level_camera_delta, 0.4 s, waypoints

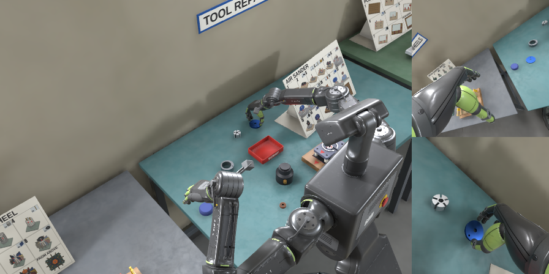R 109 1381 1528, 0 100 1, -68 -1 73, 49, tips 15 15 124, 24 79 125, 6 79 125, -10 40 66, -21 39 60. L -88 1018 761, 0 100 0, 72 0 -69, 96, tips 15 12 123, 21 -106 124, 4 -106 125, -13 -107 122, -28 -104 102. Base. Camera 2266, -7 69 72, 100 10 0

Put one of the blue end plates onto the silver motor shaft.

R499510500t500500500i500500500m500500500r500500500l500500500 L500500500t500500500 B500500500
